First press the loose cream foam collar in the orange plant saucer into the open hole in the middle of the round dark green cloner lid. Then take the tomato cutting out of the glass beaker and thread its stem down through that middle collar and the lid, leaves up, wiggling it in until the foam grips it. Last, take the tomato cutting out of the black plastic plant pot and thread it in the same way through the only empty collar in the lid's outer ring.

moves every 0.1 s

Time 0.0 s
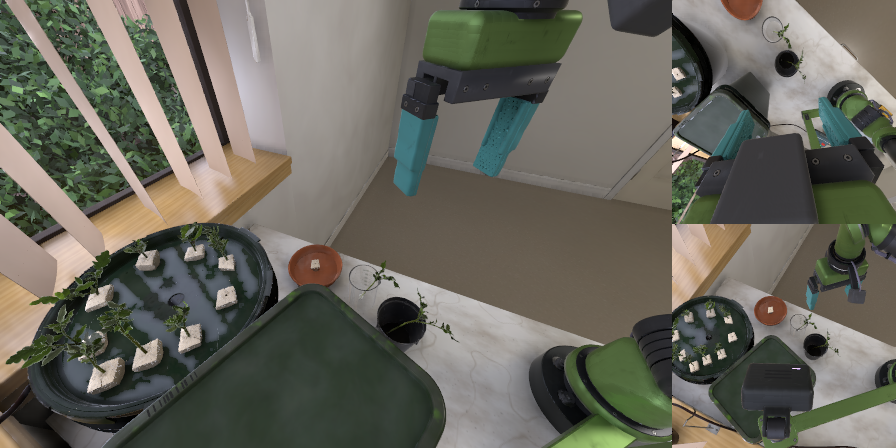C542 R527531306500600500594500533094e595505284

R500500500500500500460
R499503502500499501460
R496507505501496502460
R492515510502492503500
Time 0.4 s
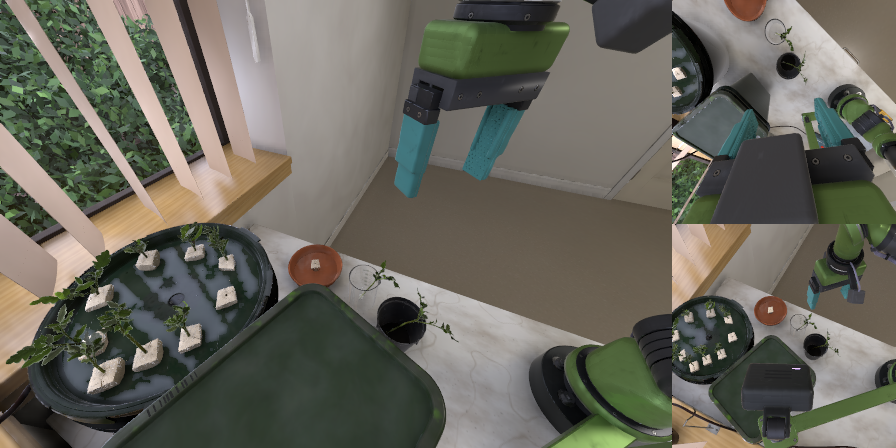C542 R526533308498600501593502537075e595505284

R487523516503488505469
R483531521505484508500
R480537525506481510500
R478540527506480510500
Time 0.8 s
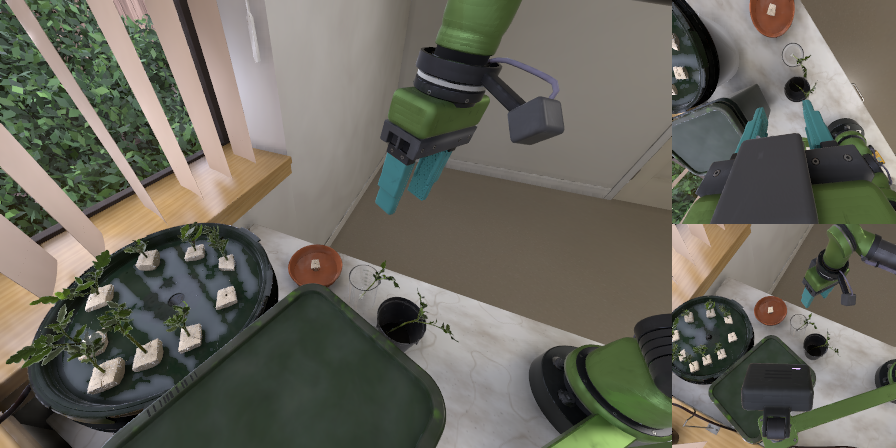C542 R518547317486599506580508559052e597505285

R478541528505479510500
R478541527506479510500
R478541527506479510500
R477540527506479510500
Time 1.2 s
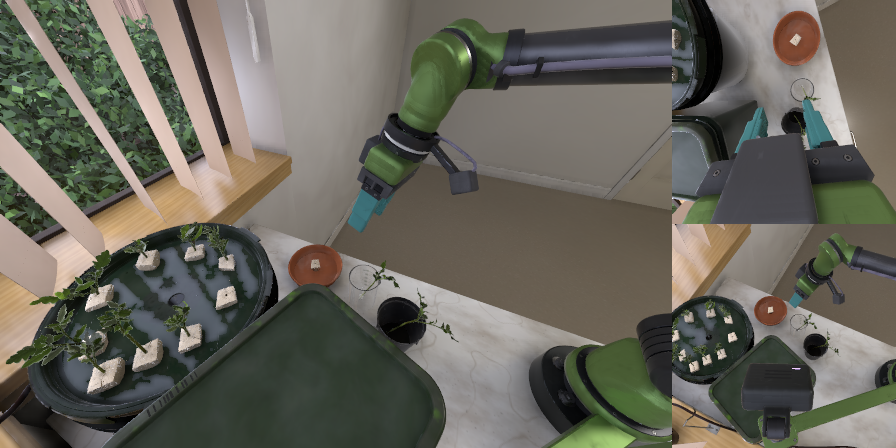C542 R509565329470595507557512582052e595506288

R477540527506479510500
R478541526506479510500
R479541526506479511500
R478540526506478511500
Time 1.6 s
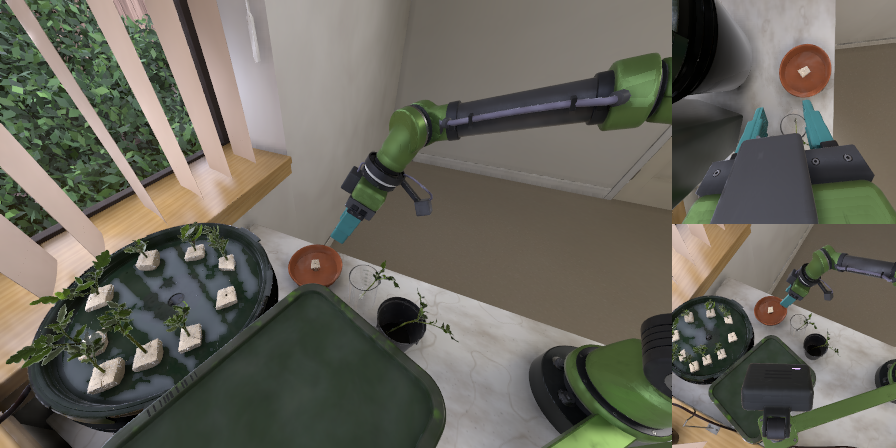C542 R500582340455589503527511596052e590509296

R478540526506478510500
R479540526506479510500
R479541525506480510500
R480541521505482509500
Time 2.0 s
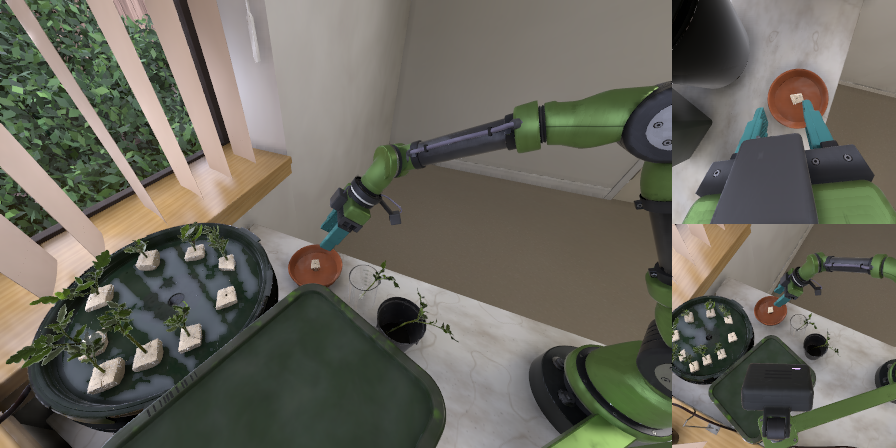C542 R491600351443582494496504600052e583518313

R482541516504486507500
R485537510503491505500
R489532504502495503500
R493522501
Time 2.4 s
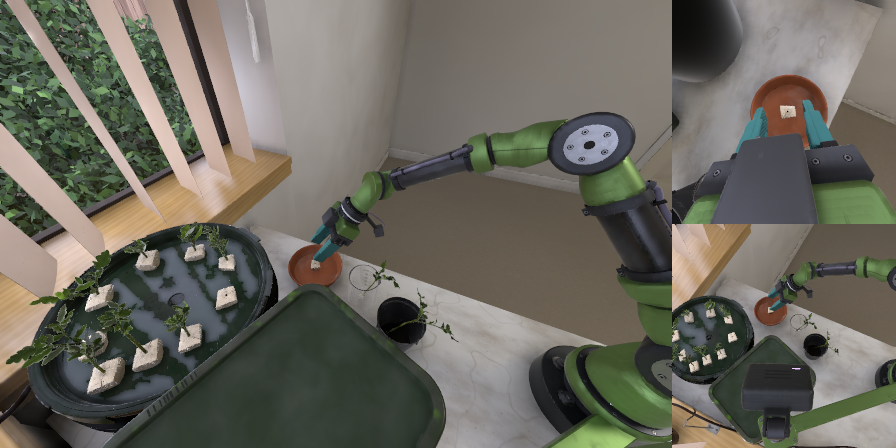C542 R485615354439579490484500599052e579530326

R496513501
R498506500
hold
hold
hold
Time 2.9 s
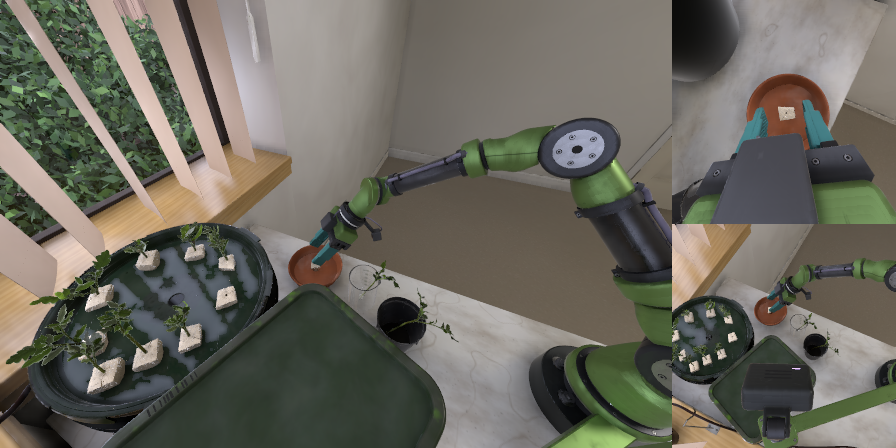C542 R484617354439579490484500599052e578532328

R499503499
R498507499
R497512499
R496516500
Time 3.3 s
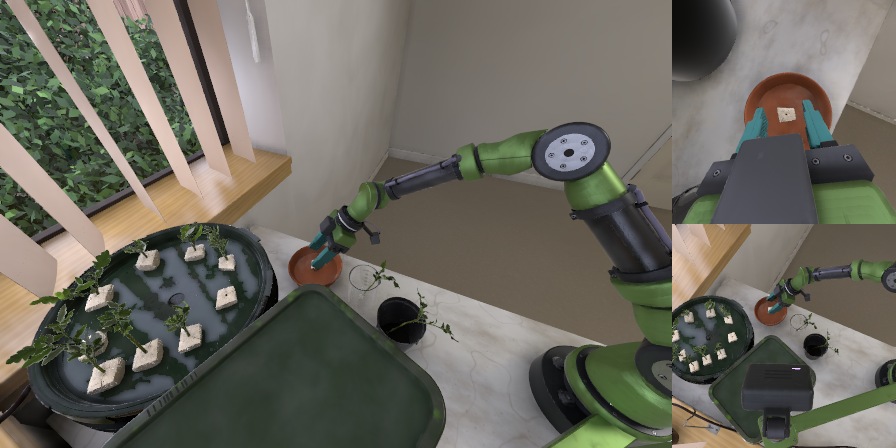C542 R483621354439579490484500599052e577534328

R496517499
R496514499
R497509500
R499505500
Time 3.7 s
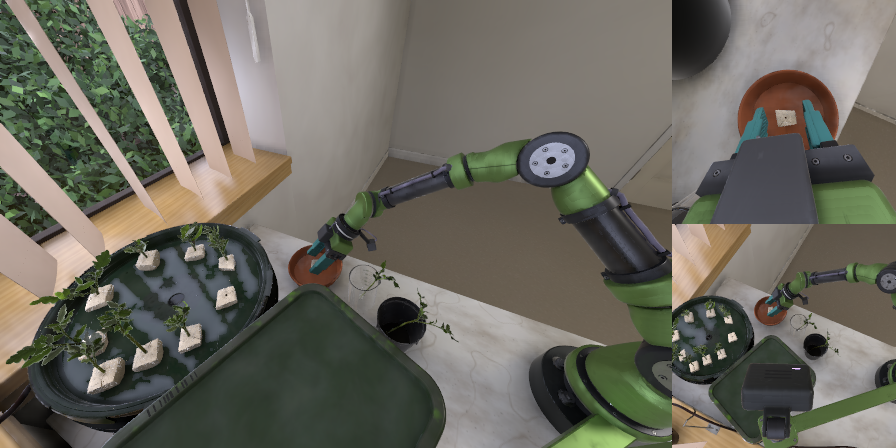C542 R482626354439579490484500599052e575538330

R500502500
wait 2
R500500500500500500496
hold
R500500500500500500496
hold
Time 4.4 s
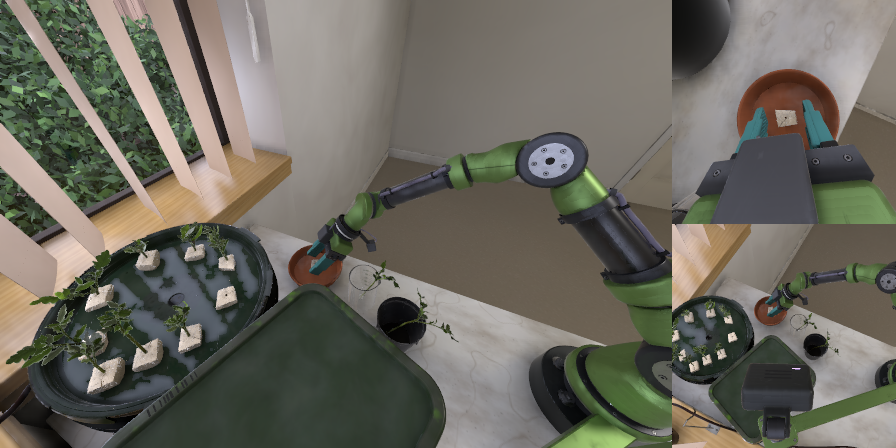C542 R482626354439579490484500599049e575538330

hold
R500500500500500500496
hold
R500500500500500500496
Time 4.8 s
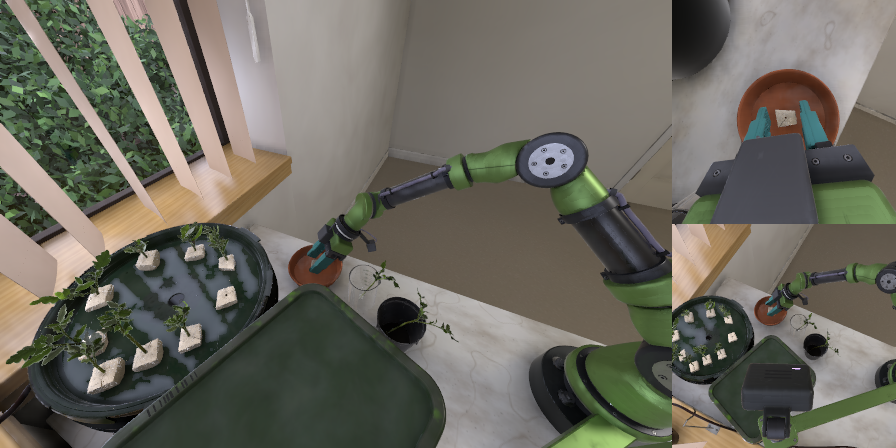C542 R482626354439579490484500599039e575538330

hold
R500500500500500500496
hold
R500500500500500500496
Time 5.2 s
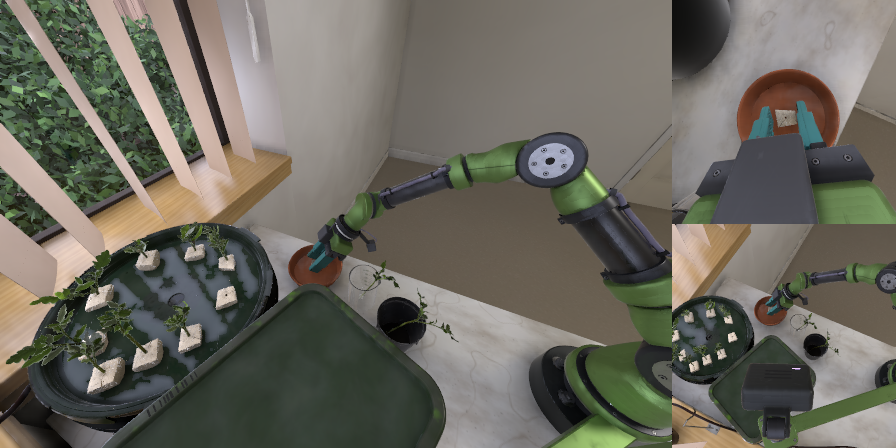C542 R482626354439579490484500599031e575538330

hold
R500500500500500500496
hold
R500500500500500500496
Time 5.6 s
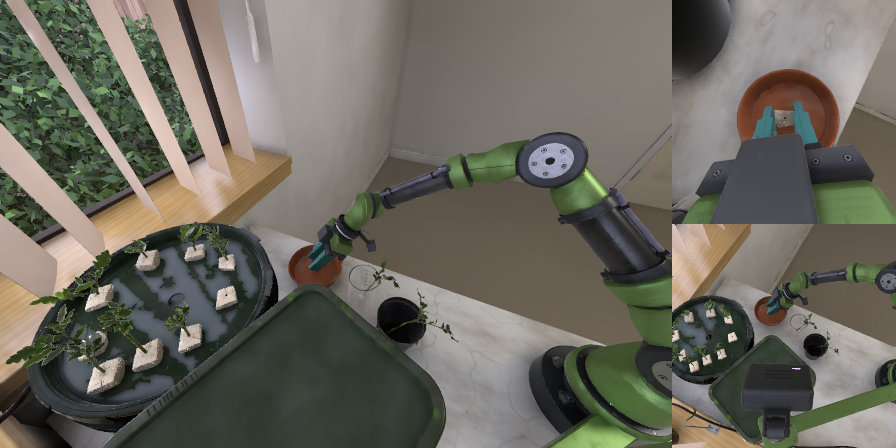C542 R482626354439579490484500599026e575538330

hold
R500500500500500500496
hold
R500500500500500500496
R500500500500500500505
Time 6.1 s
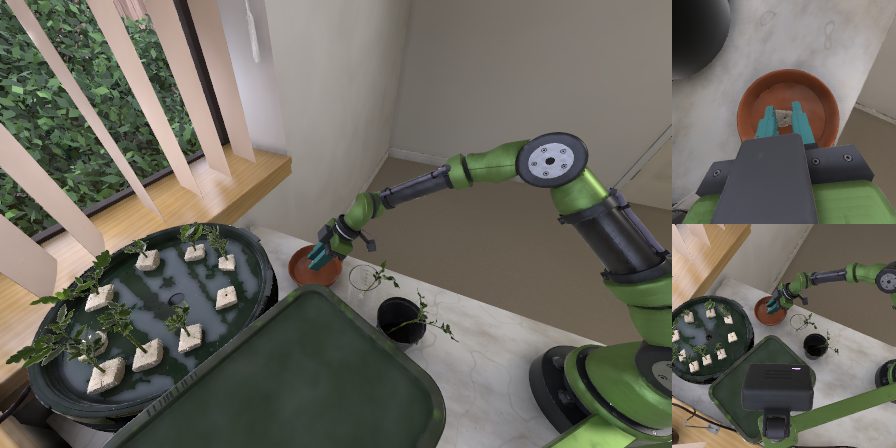C542 R482626354439579490484500599022e575538330

hold
R500500500500500500505
hold
R500500501500500500505
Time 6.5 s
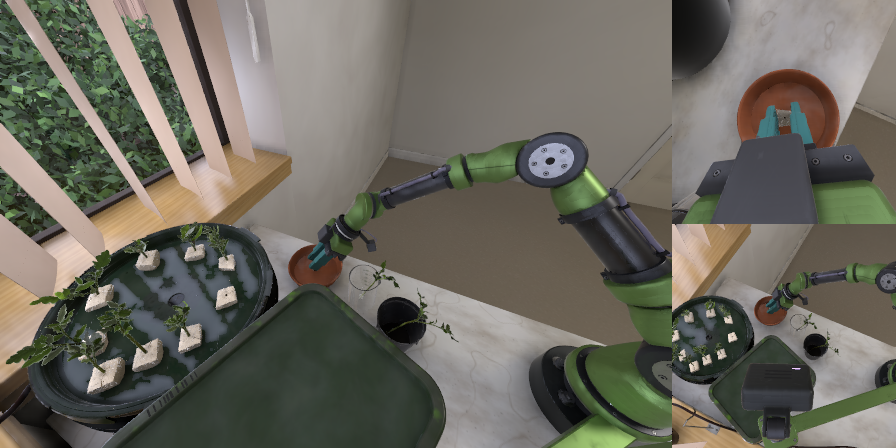C542 R482626354439579490484500599020e575538330

hold
R500500500
R500499500500500500505
R500495500
R500489500
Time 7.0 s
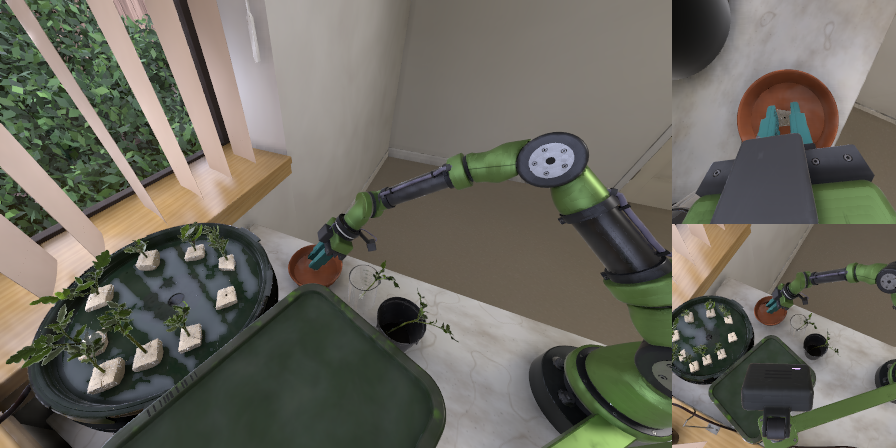C542 R482626354439579490484500599019e575538330

R500479498
R499468495500501500500
R498456490
R497449483500502500500
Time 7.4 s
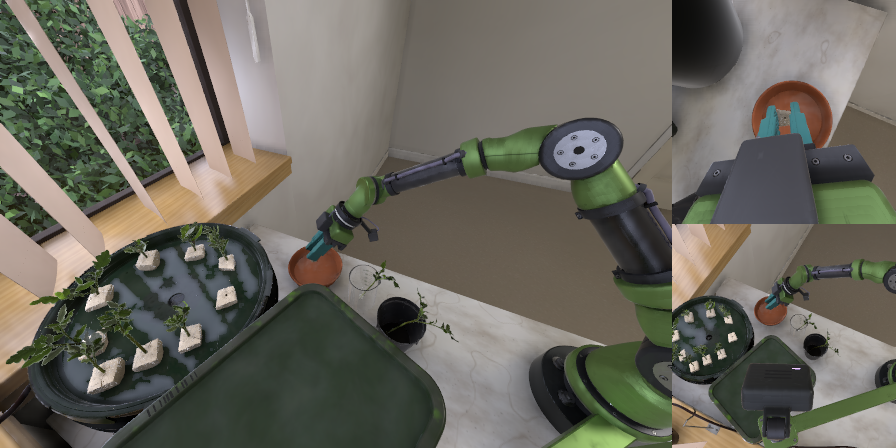C542 R482612352439579491485500599019e577530325

R495444476500503499500
R494441472500504499500
R494440470500504500500
R494440469500504500500
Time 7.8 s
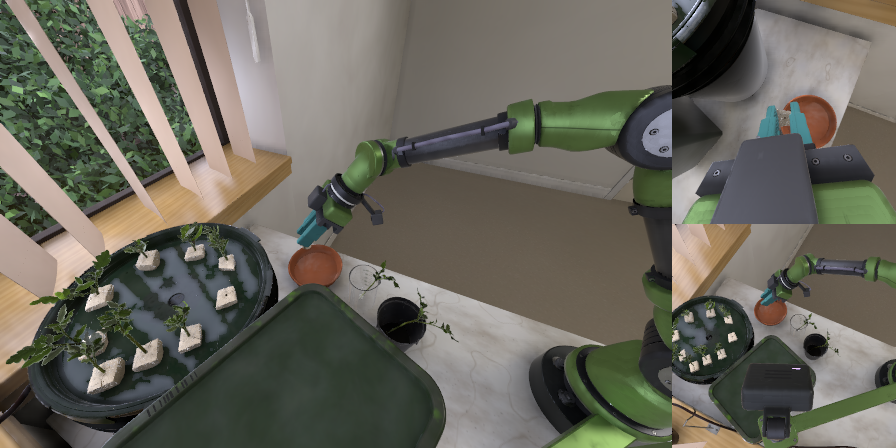C542 R479587341439579495490499600019e580518310

R494439469500504500500
R494440469499503500500
R492442469499503500500
R490445468500504500500
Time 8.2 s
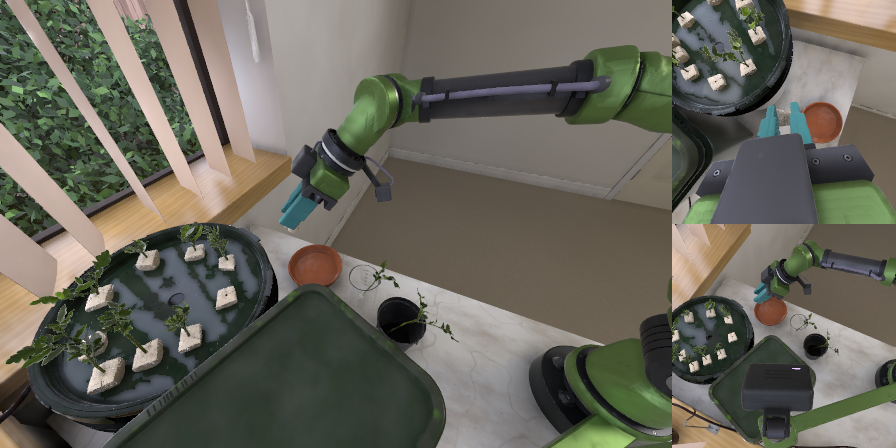C542 R476561327439579497496500600019e583512298

R486453464
R481464461500502500500
R474476458
R469487458
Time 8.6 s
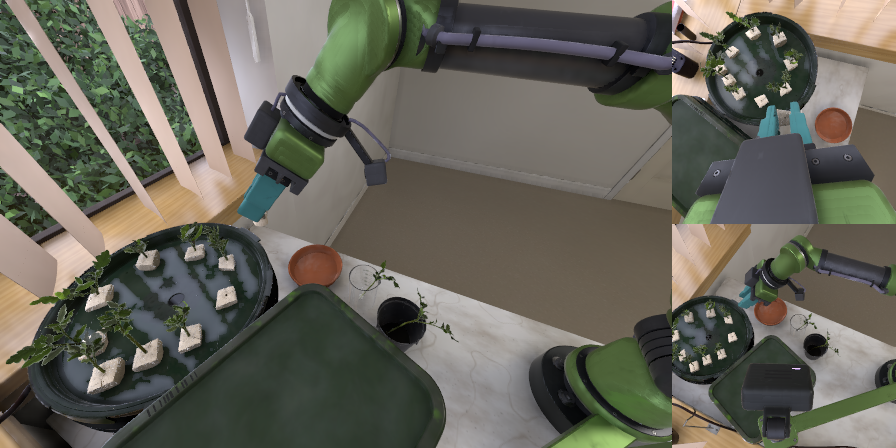C542 R468545311439579500499500600019e578513292

R466499464500500501500
R466509472
R466521483
R467529492
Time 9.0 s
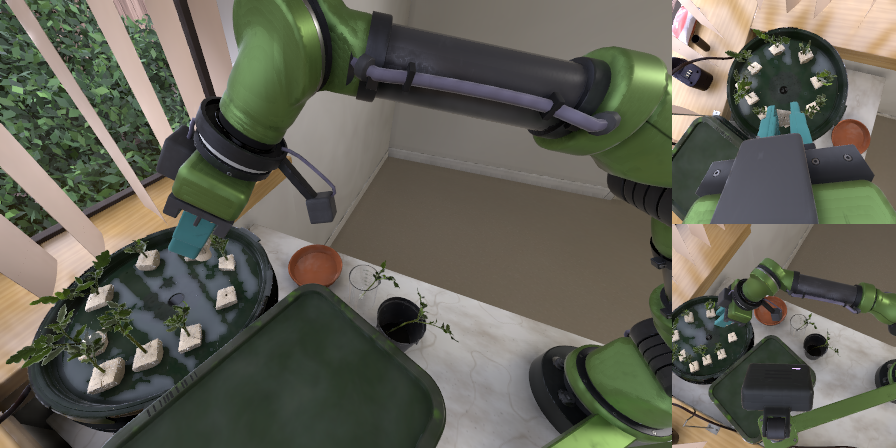C542 R454548298439579500500500600019e564521289

R469533498
R472532499
R477528500
R483523500
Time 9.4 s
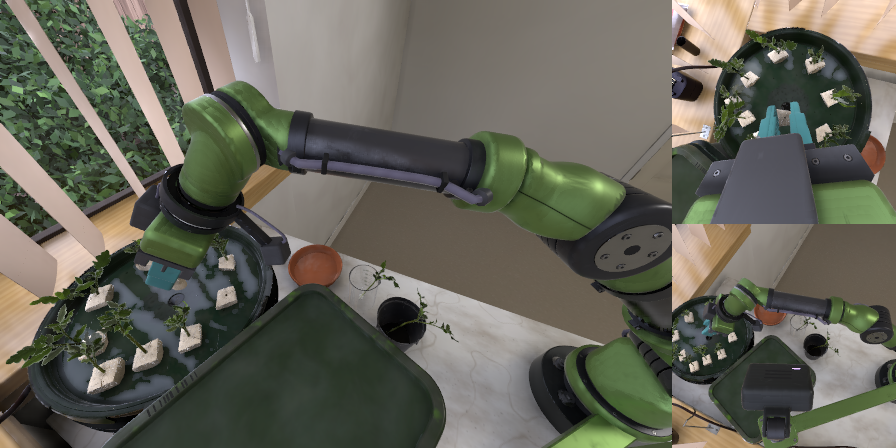C542 R442562298439579500500500600019e553533289

R488517500
R492512500
R496507500
R498503500
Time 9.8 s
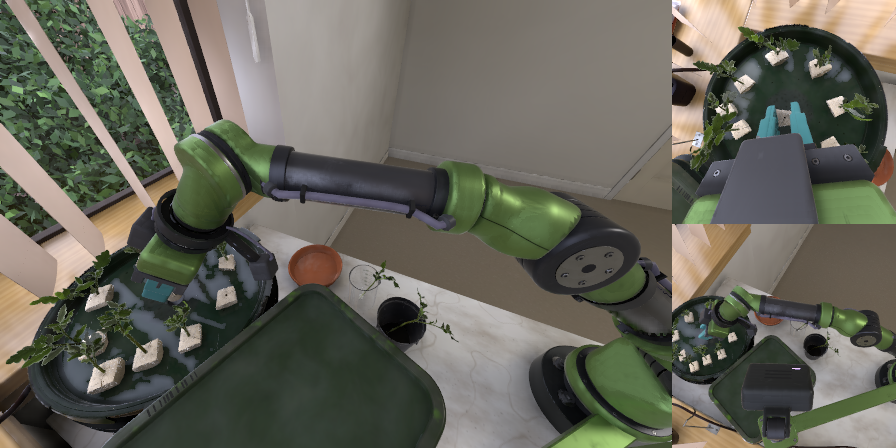C542 R438567298438579500499500600021e549537289

R499502500500500500505
R500500500500500500505
R500500500500500500505
R500500500500500500505
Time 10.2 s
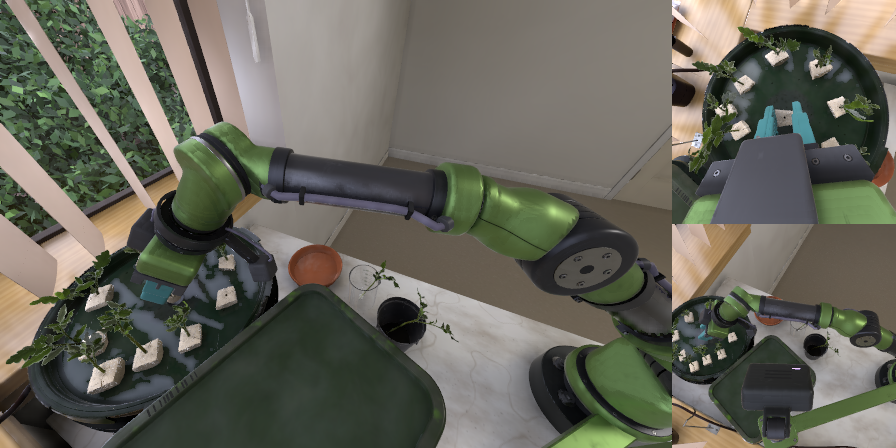C542 R438568298438579500499500600024e549538289

R500500500500500500505
hold
R500500500500500500505
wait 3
R499501501
R499502501
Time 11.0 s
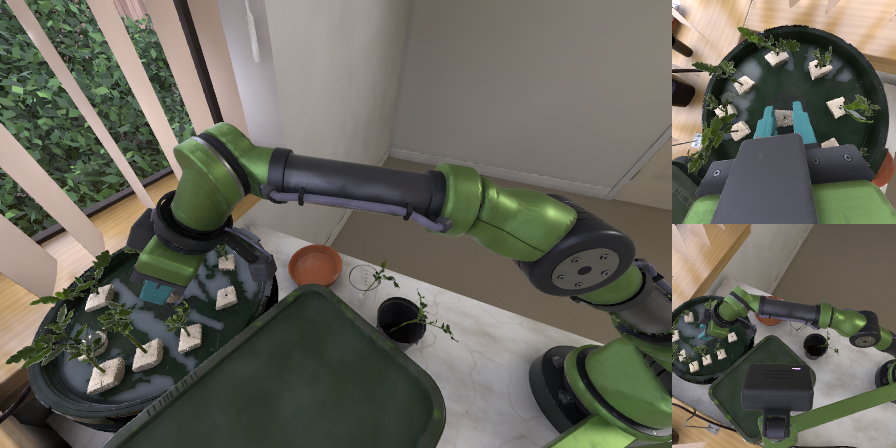C542 R438568298438579500500500600026e549538289

R499504501500500500505
R499505501
R500505501
R500507500
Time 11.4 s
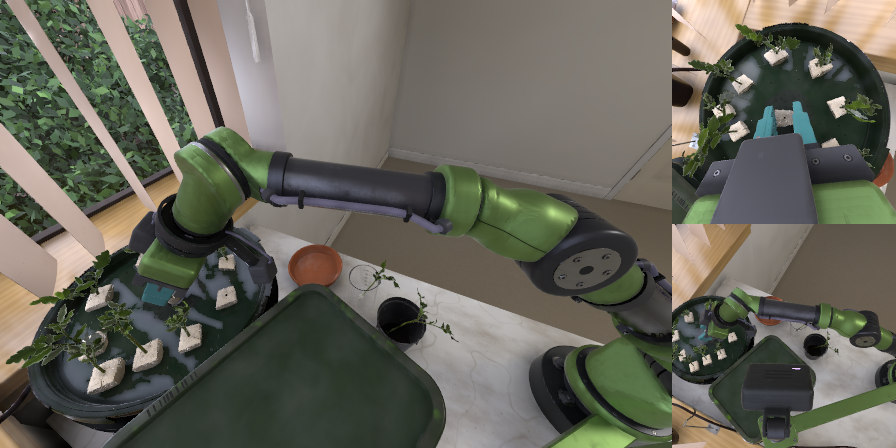C542 R438569298439579501500499600026e549538289

R499507501
hold
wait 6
R499503502
R499500502
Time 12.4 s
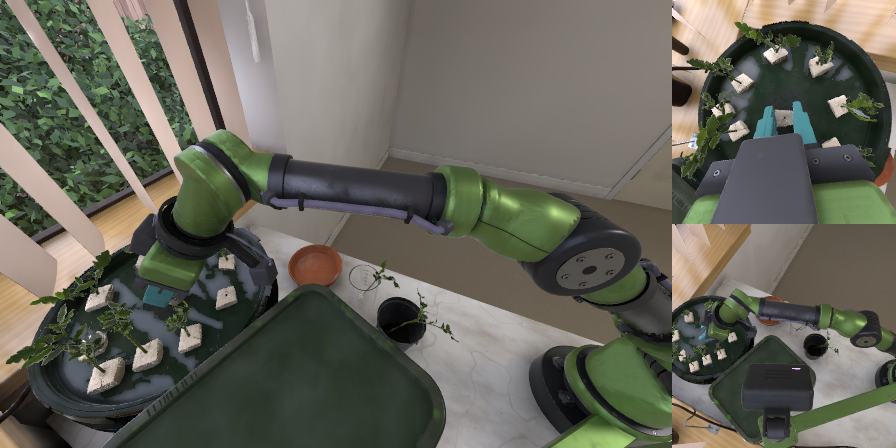C542 R438569298439579501500499600026e549537289

R499499502499499500500
R499499501499499499500
R499499500499499498500
R499499500500498498500
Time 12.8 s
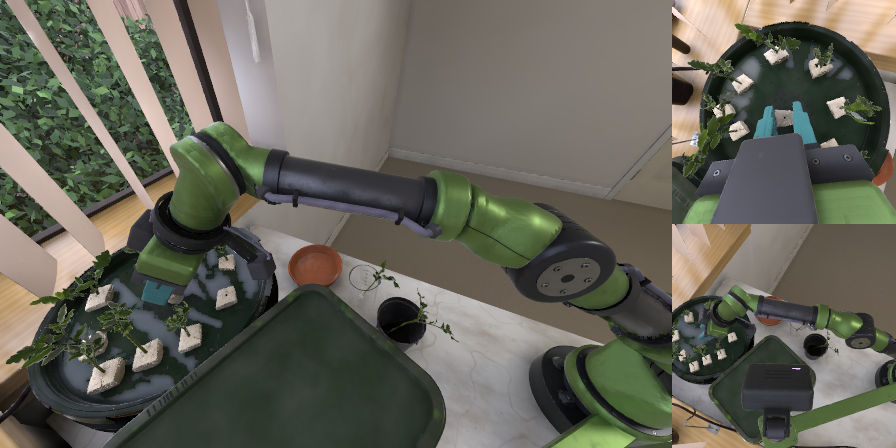C542 R437569298440580499498500600026e547541289

R499500500500499499500
hold
hold
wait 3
R500501500
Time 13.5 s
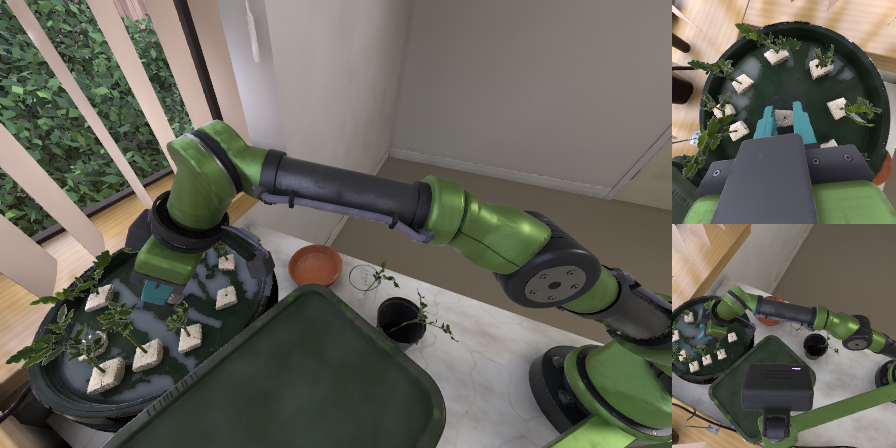C542 R437569298441581499498500600026e546543289

R500503500
R500504500
R500505500
R499506500
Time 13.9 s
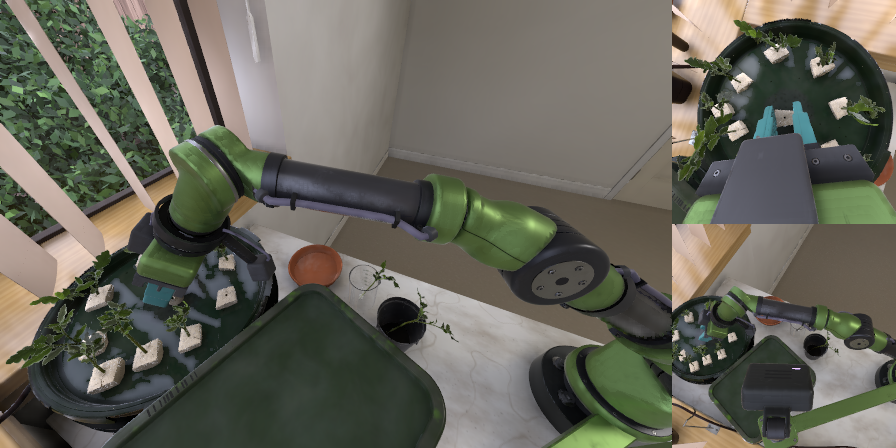C542 R437570298441580499498500600026e546542289

hold
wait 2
R500502500
R500500500
R499499500
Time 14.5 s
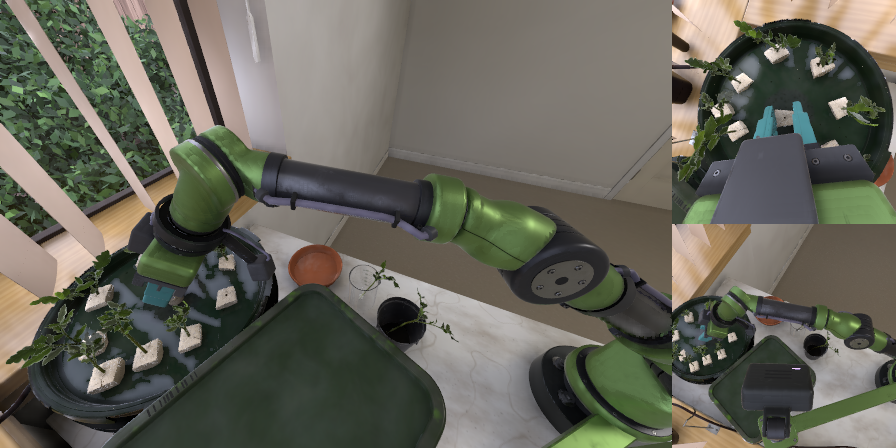C542 R437570298441581499498500600026e546542289

hold
hold
R500501501
R500502501
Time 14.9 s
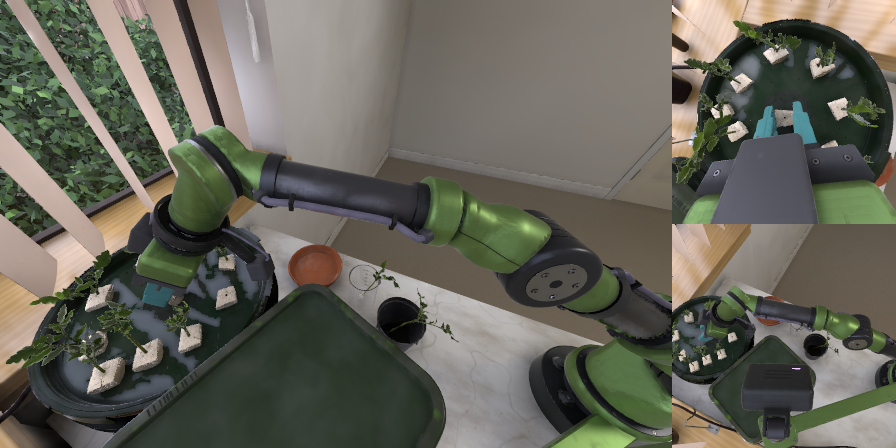C542 R437570298441581499498500600026e546543289

R500503500
hold
hold
hold
R500503500
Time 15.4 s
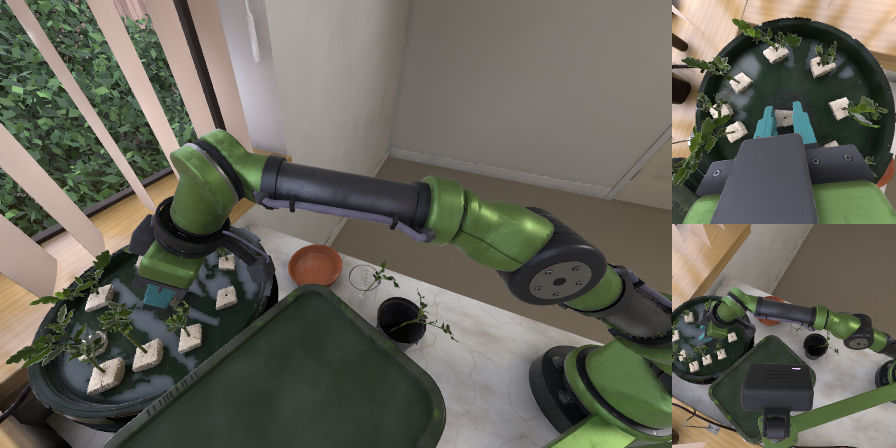C542 R437570298441581499498500600026e546542289

R500506500
R499507500
R500507500
R500505500
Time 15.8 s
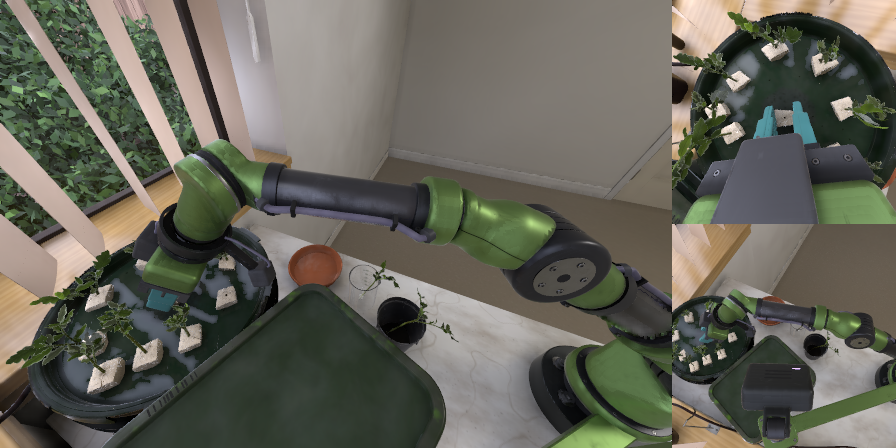C542 R437573298440580499498500600026e547541290

R500505500
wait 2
R500504501
R500503501500500499512
R500502501
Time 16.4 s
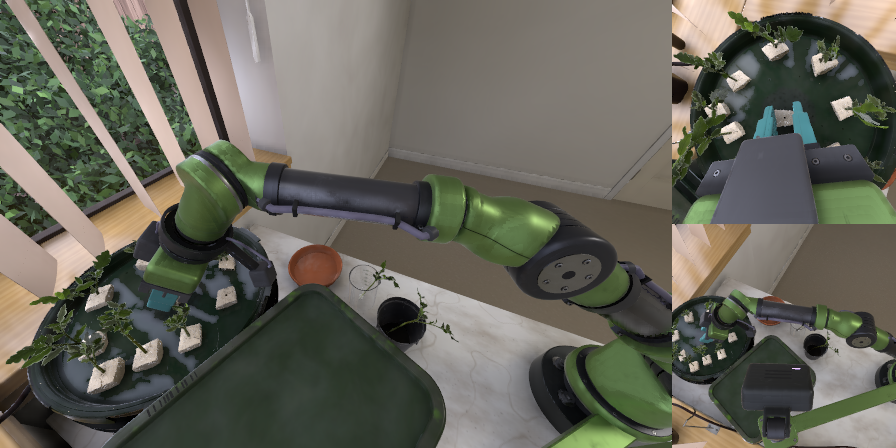C542 R437573298440580499498500600026e547540290

R500501501
hold
hold
R500499499
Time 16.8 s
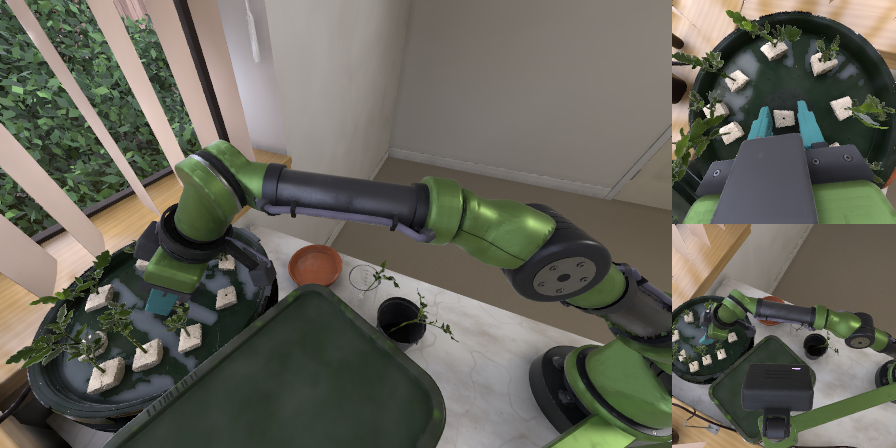C542 R437573298441581499498500600038e547541290

R501498499
R505493500
R510486501
R517476501
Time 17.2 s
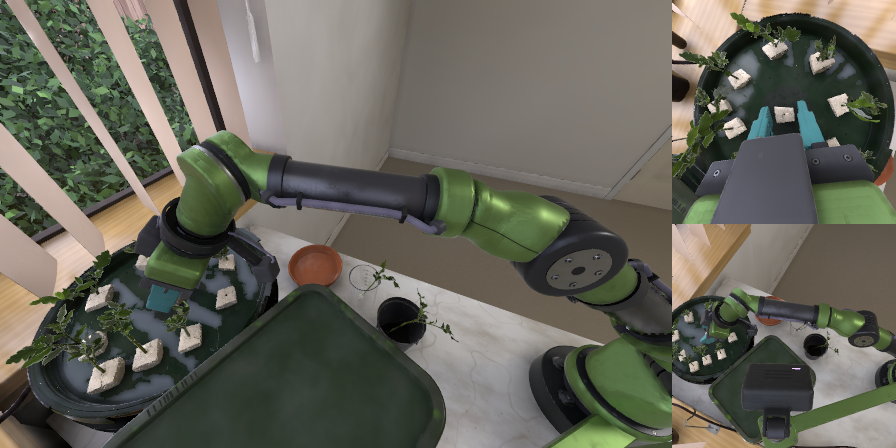C542 R439570298441581499498500600038e549538290

R523468500
R527464500
R527465501
R521473501
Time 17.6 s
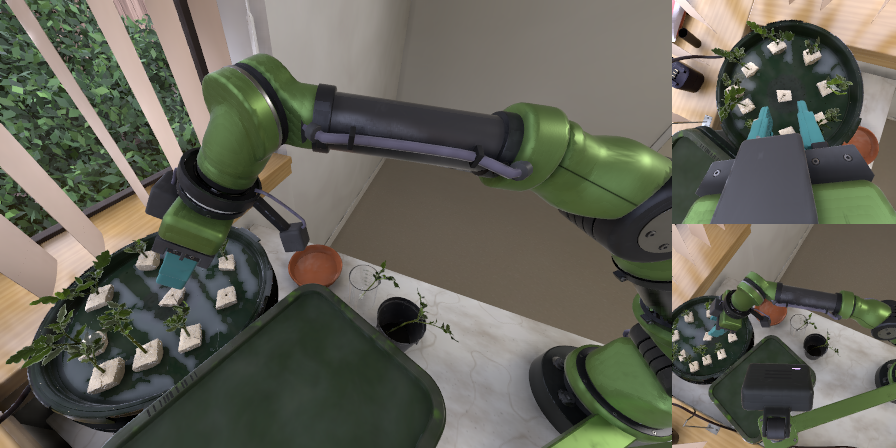C542 R450555299441580499498500600038e560525290

R513483500
R506492500
hold
hold
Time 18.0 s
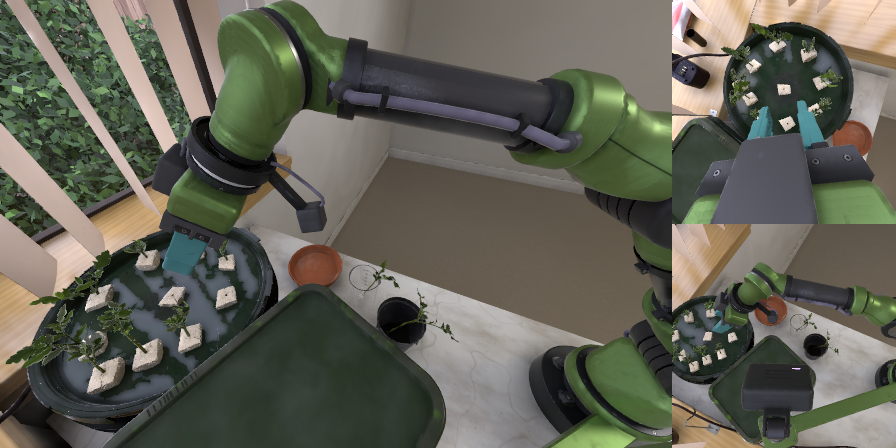C542 R453551298441581499498500600038e562523289

hold
R502500503499504499500
R506499507499509498500
R513498513499516497500e507494499
R519497518498524496500e508493500
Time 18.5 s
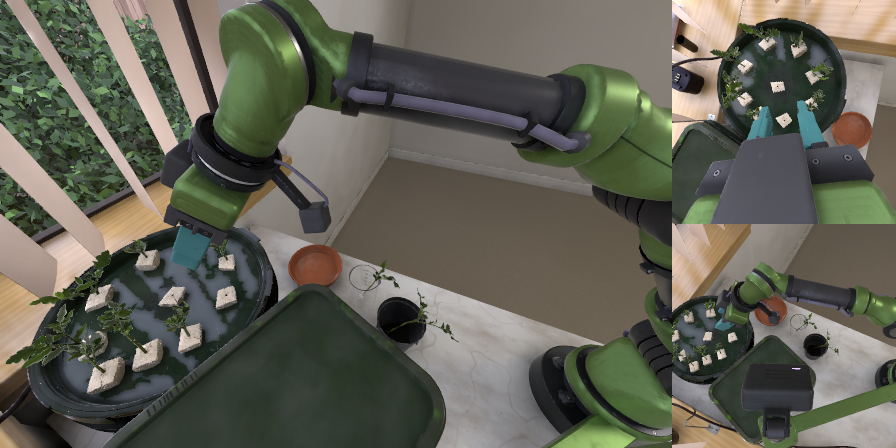C542 R456550301443582506511501599038e564521289

R524496523497532494500e505496499
R528496526497536493500e500500499
R530497526497538493500e498502500
R531501525496539493509e496504500
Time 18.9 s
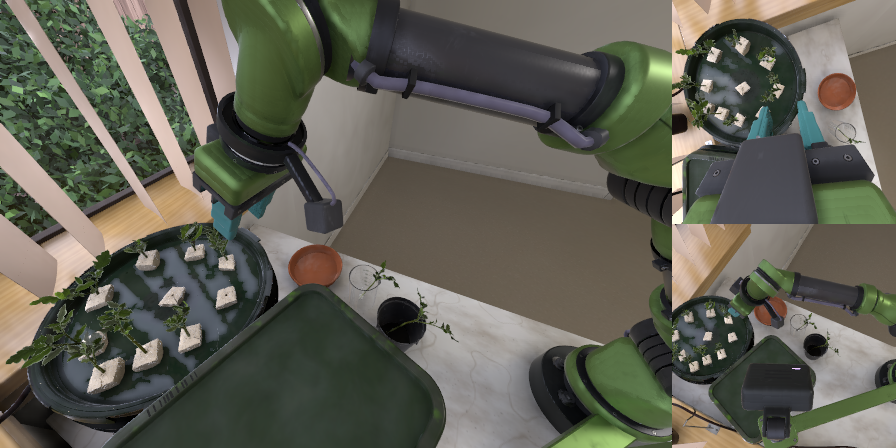C542 R468549312460588527558502581038e565520289

R532507522494539495500e497502500
R533512520494540496500e501500503
R533517518493541497500
R533521516493541499500
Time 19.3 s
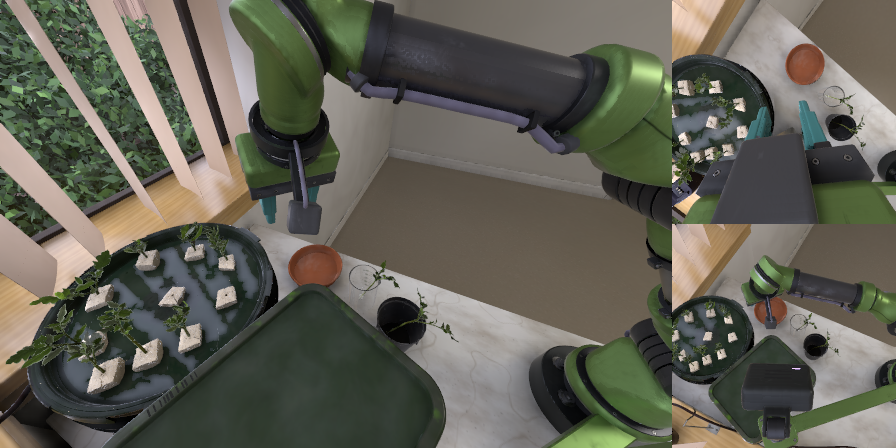C542 R482553321484592535594503534047e565520290

R534521515493541499500
R534521514493541499500
R532522513493541499500
R531524512494541499500
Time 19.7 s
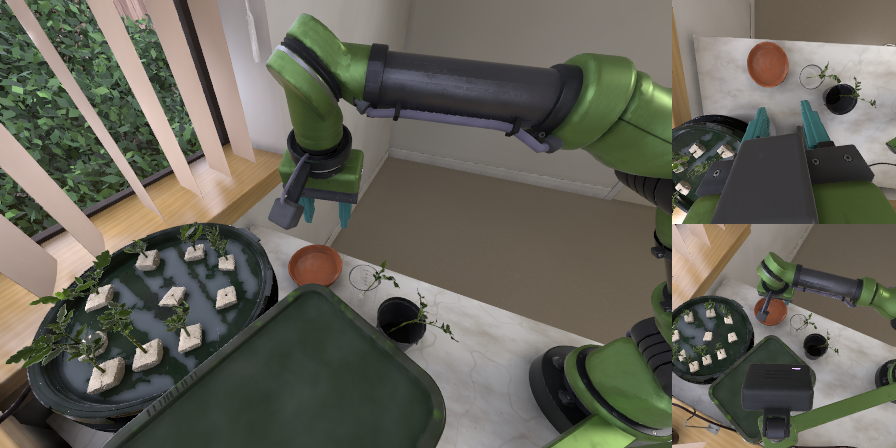C542 R496563326505596529596503473047e568519292

R529527511495541499500
R527529509497541500500
R524532507499541499500
R522534507500541499500
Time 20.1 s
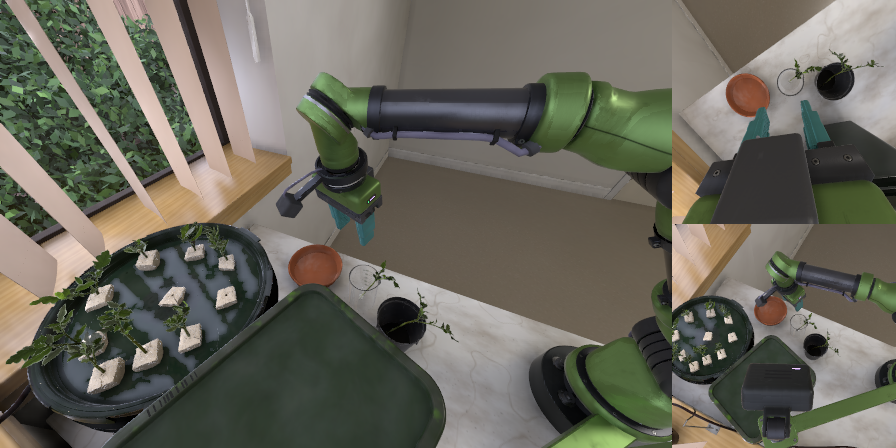C542 R508575330520597516563500422047e569518294

R520536506500540499500
R519535505501538499500
R517535504501532499500
R515533503500525499500
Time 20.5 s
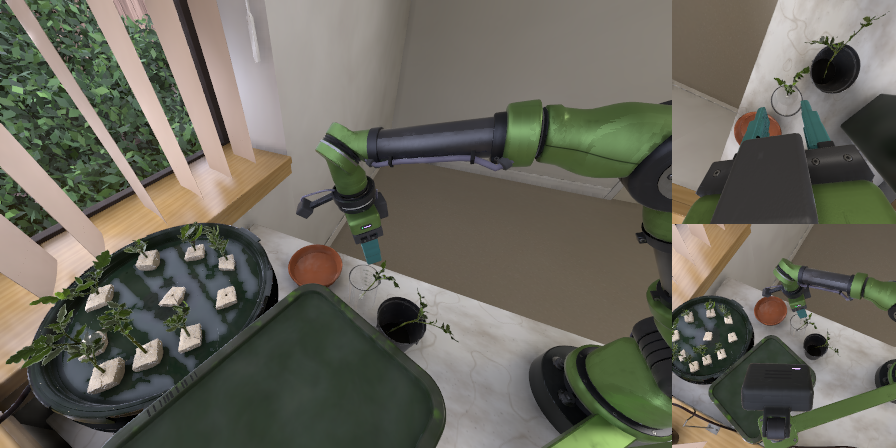C542 R516591333527596503513500401047e569519297

R511528502500515500500
R508522500500507500500
R505514500
R502507501
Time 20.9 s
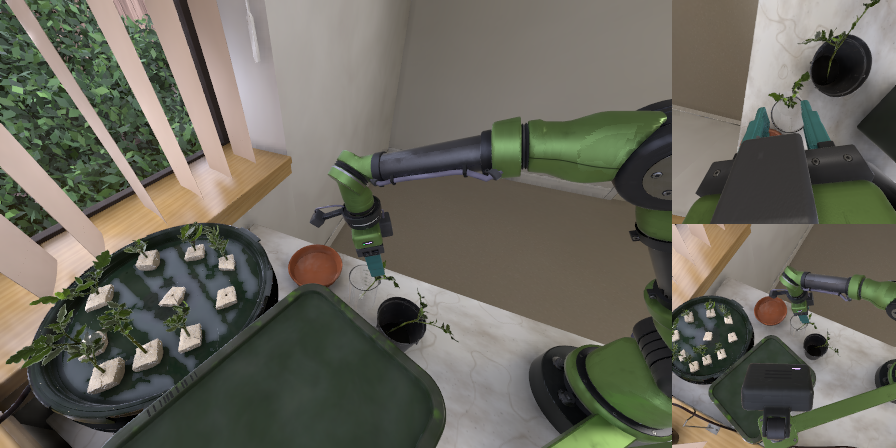C542 R520600333528596499498500400047e569520298

R500502500
hold
hold
hold
R500500499500502500500
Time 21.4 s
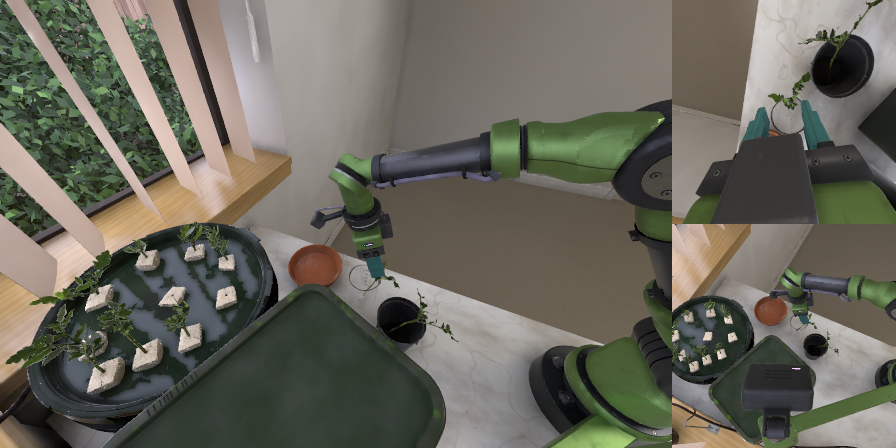C542 R520601333528596499499500400047e569520298

R499502498500505499500
R499505497500508499500
R500507496500509499500
R502511496500507499500
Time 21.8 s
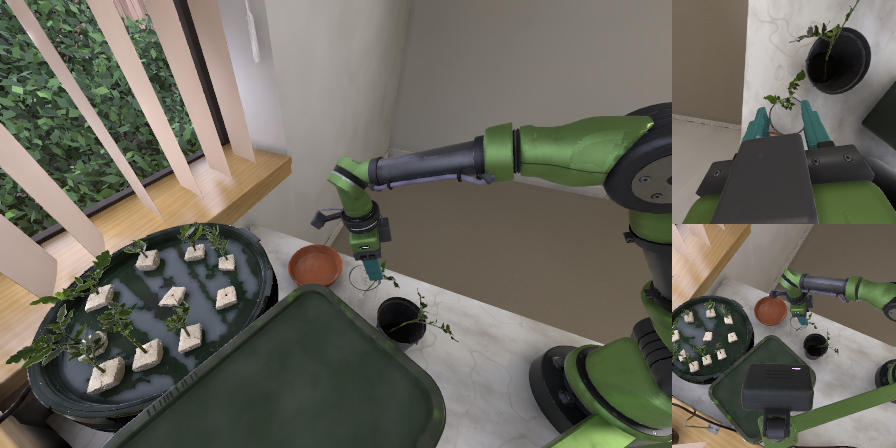C542 R520603332529596496488500401047e567521298

R503514497500504500500
R503513499500502500500
R503511500
R502508500
